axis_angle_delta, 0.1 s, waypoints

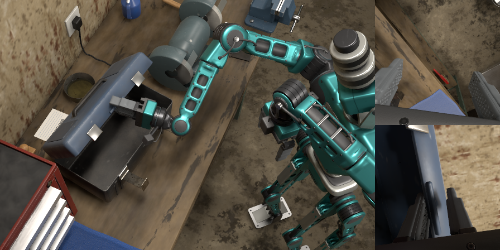R 686 -303 299, 80 -59 11, -7 9 99, 28. L 346 20 423, 0 0 -100, 0 100 0, 94. Camera 811 480 1531, -21 -45 -87, -93 36 4

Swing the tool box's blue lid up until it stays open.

right position: 0.2 -0.2 -0.1; rotation: -0.28 -0.32 -0.91 0.2; gripper: 0.0
left position: 0.0 0.0 0.0
